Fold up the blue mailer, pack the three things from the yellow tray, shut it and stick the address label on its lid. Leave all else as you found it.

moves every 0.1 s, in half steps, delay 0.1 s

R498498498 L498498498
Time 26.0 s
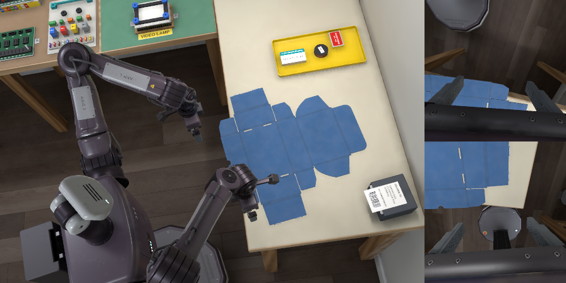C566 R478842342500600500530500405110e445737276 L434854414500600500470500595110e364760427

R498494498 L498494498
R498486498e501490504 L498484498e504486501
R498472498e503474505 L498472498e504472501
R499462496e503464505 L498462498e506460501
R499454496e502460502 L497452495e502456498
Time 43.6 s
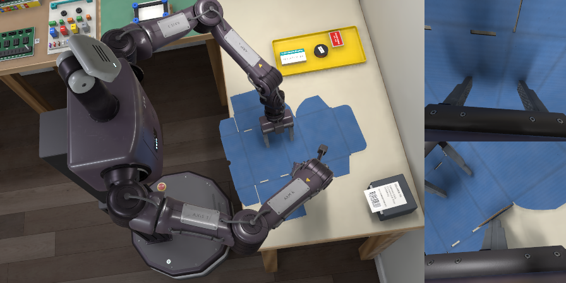C566 R524878380489591541594523475000e481782308 L507889410510593464597500526080e452783475

R489520539
R492526533
R493530527
R495530519
R496522511502498498500
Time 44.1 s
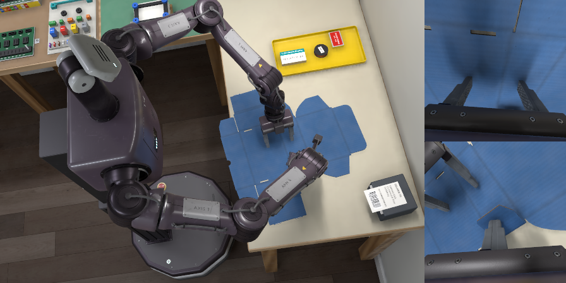C566 R522885390489591541594523475000e480787317 L507889410510593463597500526080e452783475

R500500500504482490500
R502480490505464483500
R504472487505456481500
R503472484505456481500e510464488
R498472488505456481500
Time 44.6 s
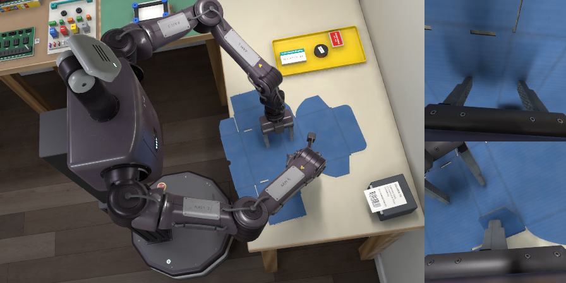C566 R522882389490590541599511501000e482782314 L507889410510593464597500526080e452783475

R488476488503458480500
R451490490494474487500
R417504490485492493500
R396512493481500495500
R390512492479500494500e498498488
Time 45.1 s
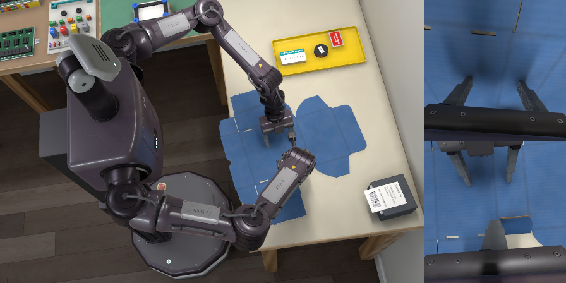C566 R509879386492594534597500525000e481777305 L507889410510593464597500526080e452783474

R390512494478500496500e501500504
R390514494478500496500e502506514
R390514494479500494500e502512525
R388514491479500494500e504512537
R388512491480500497500
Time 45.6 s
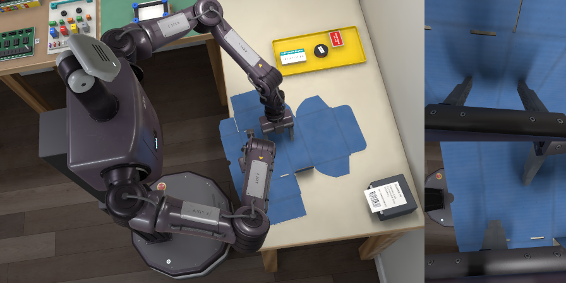C566 R478882384497599514597499525000e482779310 L507889410510593463597500526080e452783474

R394514492480500497500
R422528495484500497500
R452540496490500498500
R478546496
R494544497
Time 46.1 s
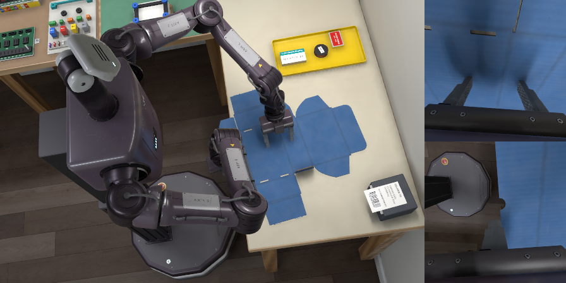C566 R457890383500600500597500525000e480788321 L507889410510593463597500526080e452783474

R500526498
hold
hold
hold
R502500498
R504502499
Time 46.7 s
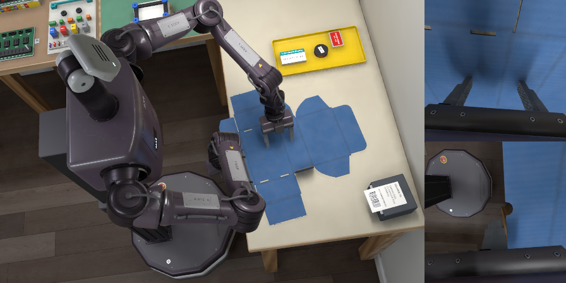C566 R456894383500600500597500525000e479789322 L507889410510593463597500526080e452783474

R506502499
hold
hold
R510498502
R515496505e505488507
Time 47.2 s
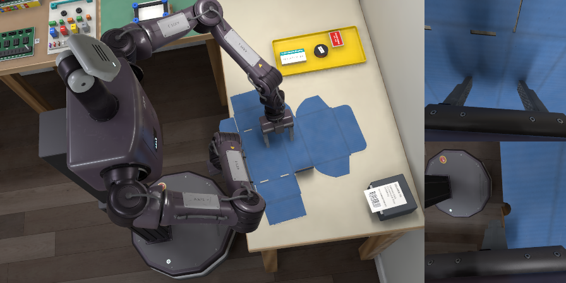C566 R458895383500600500597500525000e479789322 L507889410510593463597500526080e452783474

R511492504e505488507
R506490501500500498500
R508488501504500490500
R508488501505500483500
R508486501506500477500
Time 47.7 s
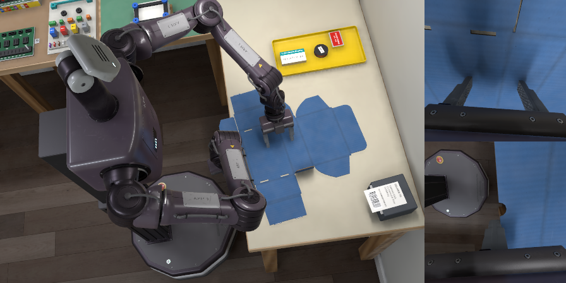C566 R459892384506600502596493525000e480787322 L507889410510593463597500526080e452783474

R508482501506500477500
R510480502505500483500
R510478502504500489500
R512472502
R516468503
